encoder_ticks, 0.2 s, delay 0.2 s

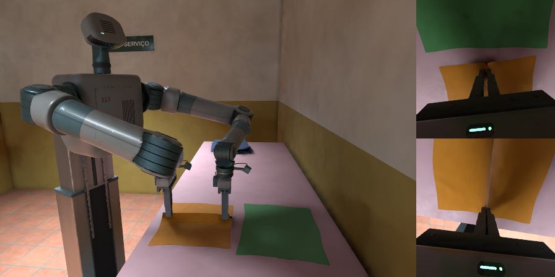R joints 77 -3 -115 125 -116 79 -72, 285 73 856, 0 1 -100, 43 -90 0, 2. L joints 72 40 -100 118 -112 78 -73, 487 170 855, 0 -1 -100, 43 -90 1, 9. Torso joints 792. Base. Camera 915 -656 1371, -51 83 -22, 86 52 -2
2922,2016,740,3470,731,2943,1228,2,2871,2500,915,3386,769,2936,1216,9,792,0,0,2048

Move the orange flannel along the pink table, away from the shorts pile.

2983,2012,810,3516,819,2974,1244,1,2928,2509,948,3431,839,2989,1231,5,792,0,0,2048
